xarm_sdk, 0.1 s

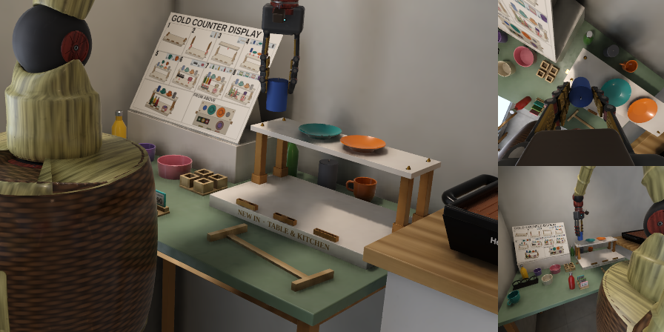R 644 -145 248, -1 1 -100, 33 -95 -1, 46. Base. Camera -961 -854 635, 85 41 -32, 45 -89 5
arm.set_servo_cartesian([644.3, -144.6, 247.8, -179.4, 0.5, 19.0])
arm.set_gripper_position(298)
base.move(0.0, 0.0, 0.0)

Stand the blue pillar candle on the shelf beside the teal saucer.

arm.set_servo_cartesian([659.9, -169.1, 238.9, -179.9, 0.3, 19.0])
arm.set_gripper_position(267)
